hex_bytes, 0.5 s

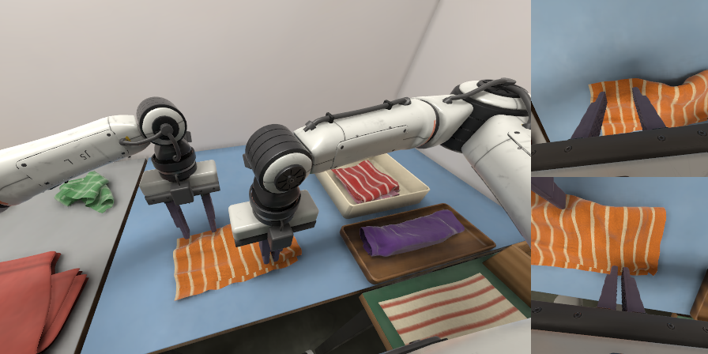R 9 388 189, -2 100 5, 96 0 27, 8. L -154 390 254, 2 100 -9, 96 1 29, 49. Base. Head -15 42. Camera 437, 0 67 74, 100 0 0

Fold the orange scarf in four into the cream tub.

7D67897B98018007E4A738028987B28057E47E4A7D800800800800800
